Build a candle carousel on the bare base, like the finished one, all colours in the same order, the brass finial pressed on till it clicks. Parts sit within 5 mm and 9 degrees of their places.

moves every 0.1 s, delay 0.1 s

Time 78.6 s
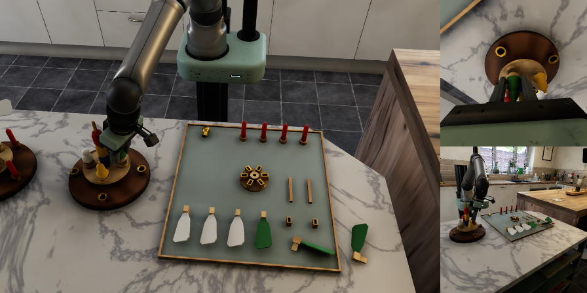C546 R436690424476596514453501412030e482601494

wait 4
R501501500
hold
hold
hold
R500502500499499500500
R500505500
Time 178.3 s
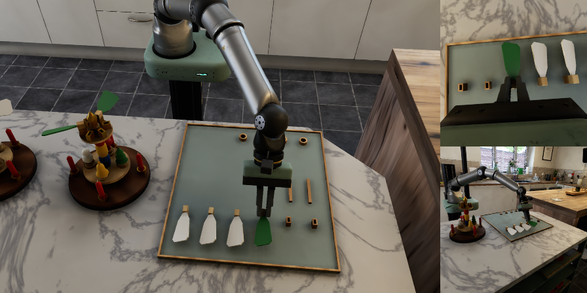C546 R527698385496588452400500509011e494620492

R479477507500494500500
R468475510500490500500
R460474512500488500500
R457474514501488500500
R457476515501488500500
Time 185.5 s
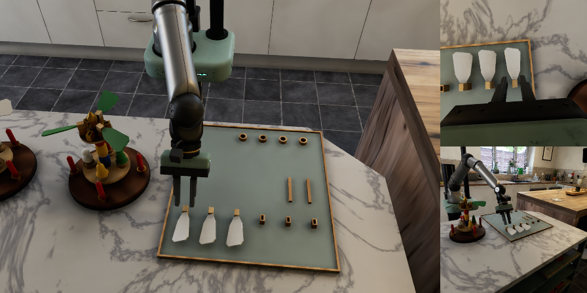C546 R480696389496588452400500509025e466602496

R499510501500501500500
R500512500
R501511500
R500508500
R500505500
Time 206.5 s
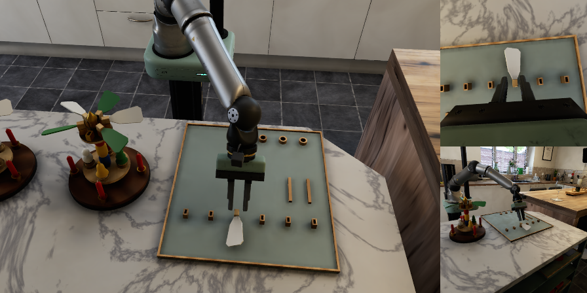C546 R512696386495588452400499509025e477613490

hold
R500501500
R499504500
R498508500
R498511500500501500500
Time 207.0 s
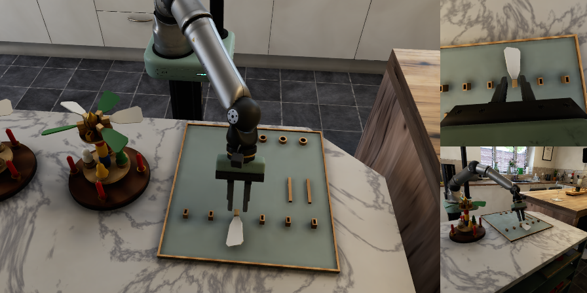C546 R511697386495588452400500509025e476614490

R500513500
R501511500
R500507500
hold
R500501500
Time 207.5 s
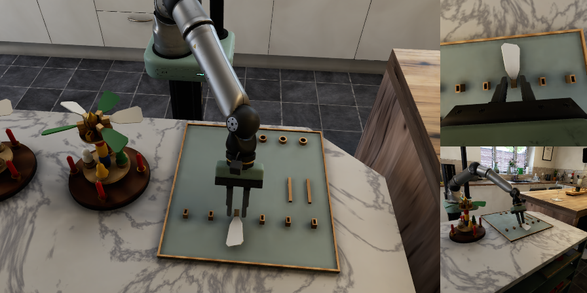C546 R511702386495588452401500510025e477616489

hold
hold
R500500500500500500475
hold
hold
hold
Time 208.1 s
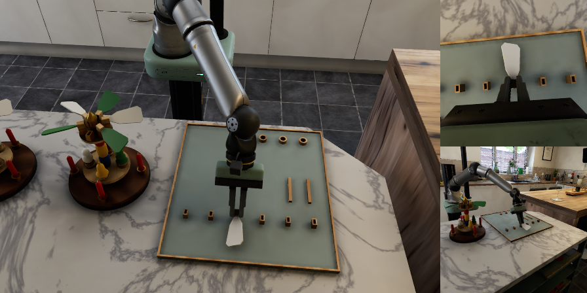C546 R511702386495588452401500510011e477616489

R500498500
R500492500
R499484500
R495478500
R489474500
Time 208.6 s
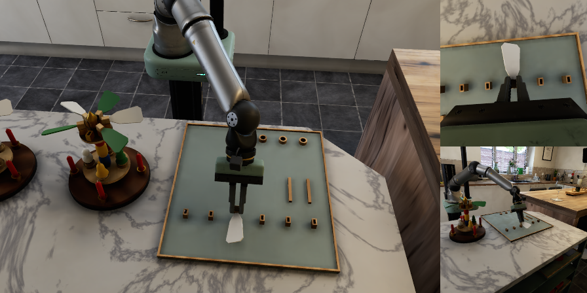C546 R511696386495588452401500510011e476613490

R479467500500501500500
R470462500
R465460500500502500500e475479510
R463461500e475481511
R462462500500502500500e478483512
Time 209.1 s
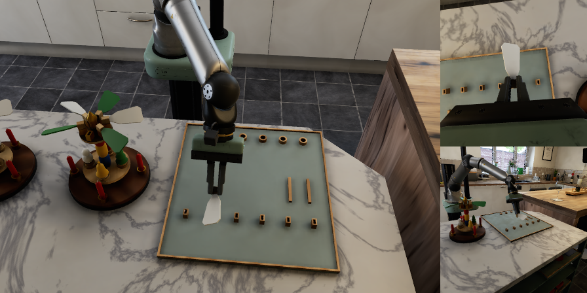C546 R494676386494587452401500512011e465602496

R461462500499502500500
R460463501499502500500
R459466504500502500500
R457468506500502500500
R455470509500502500500
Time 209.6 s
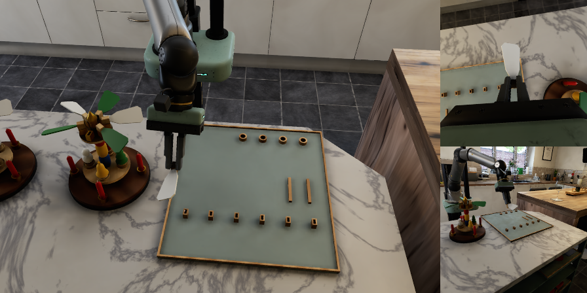C546 R471656388492587451401500516011e454593503

R455474513
R454479517500502500500
R453485521
R454490525500502500500
R455496528500502500500e480483529
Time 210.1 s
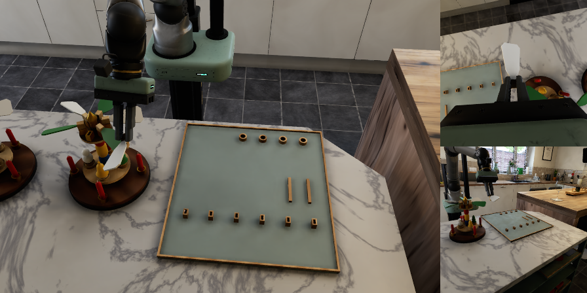C546 R446645398491587451402500519011e443583516

R456500529500502500500
R458506529500502500500
R465510527
R475513521500501500500
R486514514
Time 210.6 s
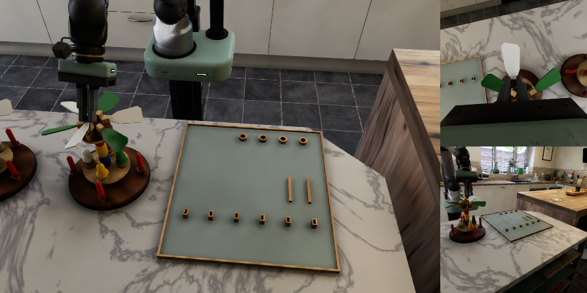C546 R425649413490586451402501522011e436576530

R495509506
R498502502
hold
R500500500
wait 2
R500503499500500501500
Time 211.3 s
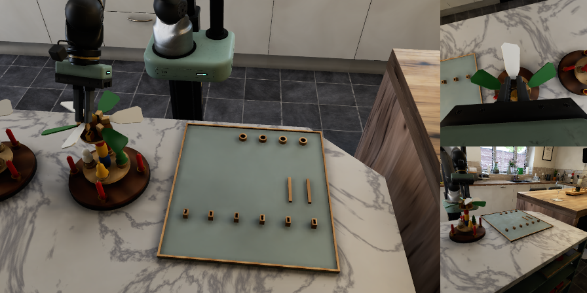C546 R424651415489587451403501522011e436576531

R500506499501501502500
R500507499
R500505499
R500505500
R500507500
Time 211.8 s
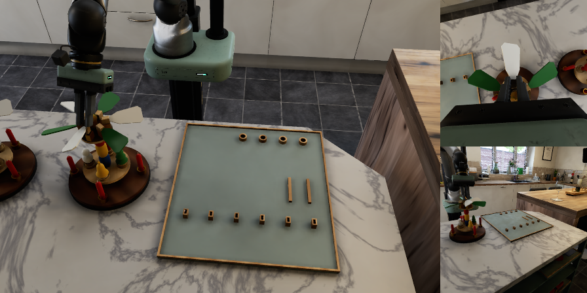C546 R424654414487587452403499523011e436577529

R500508500
R500508500
R500507500
R500506500
R500504500
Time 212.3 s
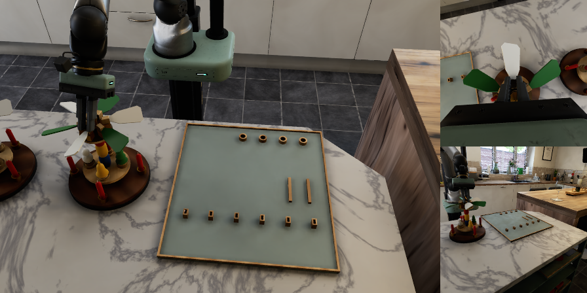C546 R424658414487587452403499523011e436577528

hold
hold
hold
R500500500500500500510
R500500500500500500506
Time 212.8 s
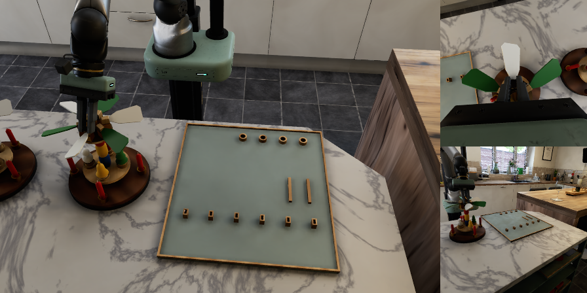C546 R424658414487587452403499523013e436577528

hold
hold
R500496500
R500488500
R500479500
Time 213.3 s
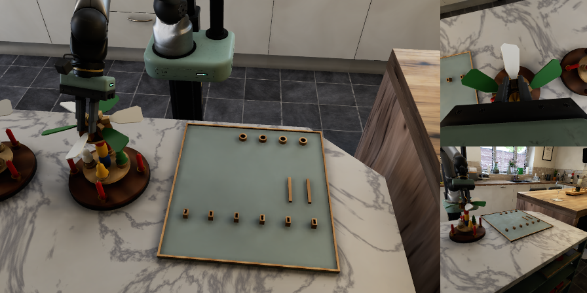C546 R424657414487587452403499523017e436577529

R500472500
R500471500
R500475500
R500484500
R500493500
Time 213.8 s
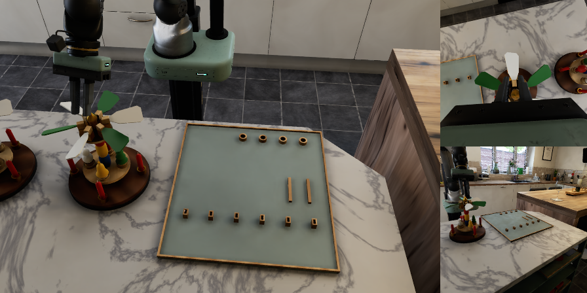C546 R424643415487587452403499523017e437575532

hold
hold
R501491505500500500540
R503481512500500500540
R505472523500500500540
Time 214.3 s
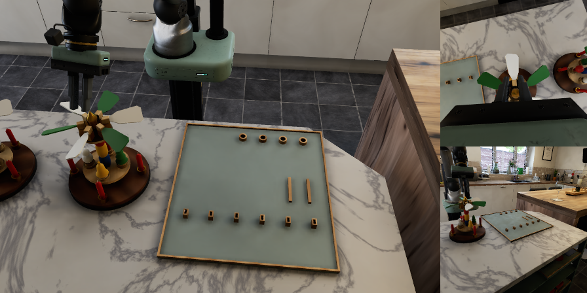C546 R424640416487587452403499523035e439573535

R507469531500500500540
R509470539500500500540
R510475543501500500522
R509480543
R509484540
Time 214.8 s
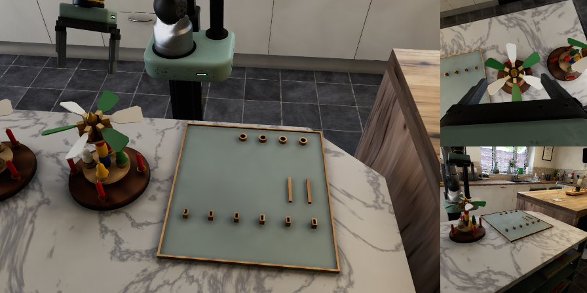C546 R429624436487587452403498523110e451565555

R507489532500500500500
R505494522
R502498511
hold
hold
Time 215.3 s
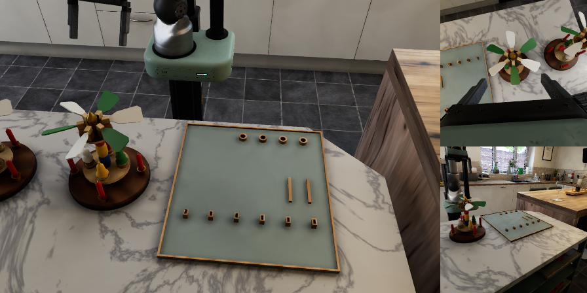C546 R432620449487587452403498523110e459564565

hold
hold
hold
hold
hold
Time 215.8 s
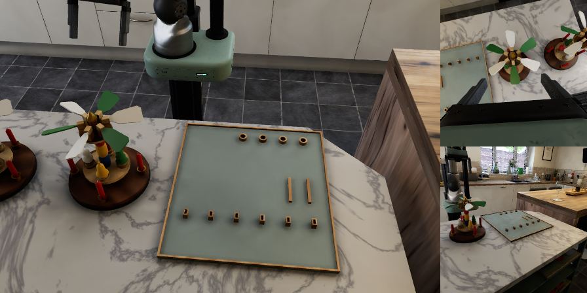C546 R432620449487587452403498523110e459564565

hold
hold
hold
hold
hold
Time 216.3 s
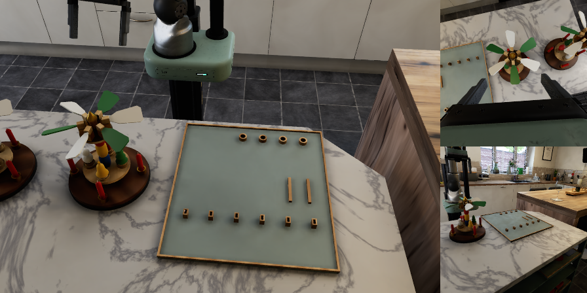C546 R432620449487587452403498523110e459564565

done
